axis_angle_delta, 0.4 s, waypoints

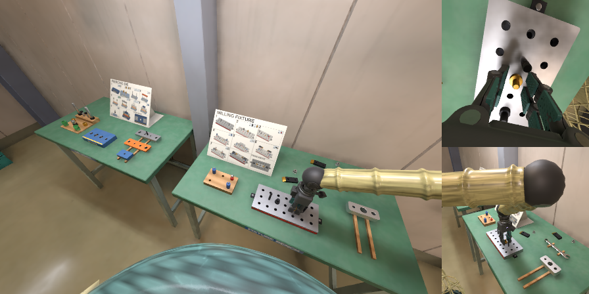R 560 -236 899, 0 1 -100, -99 17 1, 34. Base. Camera 130 19 1644, 69 17 -70, 24 -97 0

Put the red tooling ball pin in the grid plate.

position: 0.5 1.7 5.6; rotation: 0.79 -0.50 0.36 0.1
base: 0.0 0.0 0.0
